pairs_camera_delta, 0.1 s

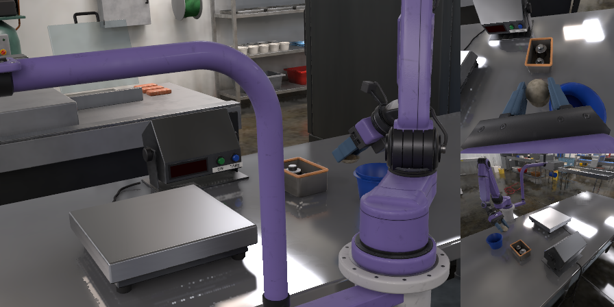R 262 -3 1355, -47 48 75, 76 -22 61, 43. Camera 521, -6 -96 -28

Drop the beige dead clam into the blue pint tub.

position x=+51 y=-1 z=+13 rotation rx=+0.6 ry=+6.4 rz=+1.6 grip=-10
